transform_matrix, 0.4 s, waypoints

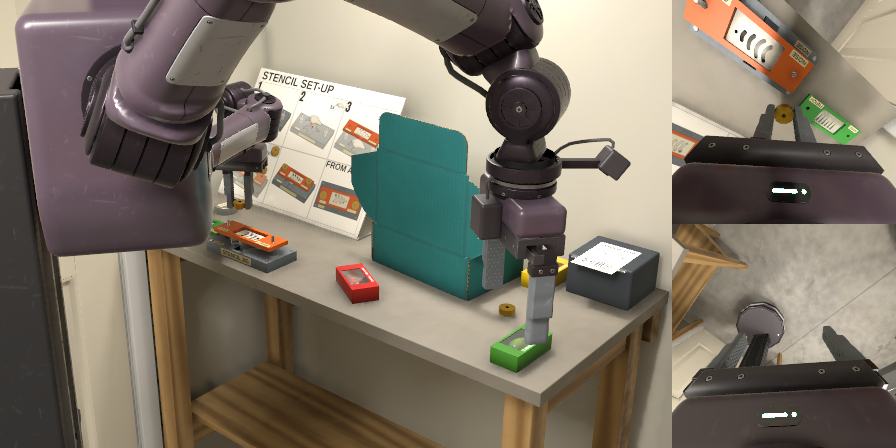R 419 -293 321, 0 0 -100, 0 -100 0, 110. L 227 689 77, 0 1 -100, -93 38 0, 26. Base. Camera 90 -1088 753, 17 91 -38, 98 -19 -1
right matrix: 1.000 0.000 -0.003 0.419 0.000 -1.000 -0.001 -0.293 -0.003 0.001 -1.000 0.321; gripper: 0.110
left matrix: -0.376 -0.927 0.003 0.227 -0.926 0.376 0.011 0.689 -0.011 0.001 -1.000 0.077; gripper: 0.026
base: 0.000 0.000 0.000

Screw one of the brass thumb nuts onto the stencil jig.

right matrix: 1.000 0.000 -0.001 0.418 0.000 -1.000 0.001 -0.294 -0.001 -0.001 -1.000 0.322
left matrix: 0.068 -0.998 -0.001 0.200 -0.998 -0.068 0.001 0.648 -0.001 0.001 -1.000 0.078; gripper: 0.016
